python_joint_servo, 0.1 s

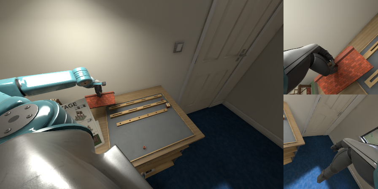R joints 76 52 -58 134 -123 100 -111, 428 -200 309, 0 0 -100, 100 0 0, 96, tips 15 -12 123, 21 106 124, 4 106 125. L joints 99 118 -107 122 46 -64 72, 275 604 187, 0 -1 -100, -55 -83 0, 17, tips 15 -30 125, 22 -62 125, 4 -62 126. Torso joints 376. Base. Head 43 41. Camera 107 58 620, 55 51 -66, 68 -73 0
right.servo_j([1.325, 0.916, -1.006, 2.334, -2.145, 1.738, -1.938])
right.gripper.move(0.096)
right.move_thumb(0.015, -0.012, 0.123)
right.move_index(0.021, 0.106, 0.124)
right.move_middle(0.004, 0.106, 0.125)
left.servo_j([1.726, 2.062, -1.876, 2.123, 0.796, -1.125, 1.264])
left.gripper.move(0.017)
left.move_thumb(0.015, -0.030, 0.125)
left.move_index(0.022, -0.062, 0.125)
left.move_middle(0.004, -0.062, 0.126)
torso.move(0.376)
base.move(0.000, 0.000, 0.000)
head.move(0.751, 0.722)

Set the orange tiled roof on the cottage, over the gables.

left.servo_j([1.678, 2.171, -1.805, 2.037, 0.899, -0.998, 1.041])
left.gripper.move(0.002)
left.move_thumb(0.017, -0.046, 0.120)
left.move_index(0.021, -0.053, 0.122)
left.move_middle(0.004, -0.057, 0.123)
head.move(0.749, 0.722)
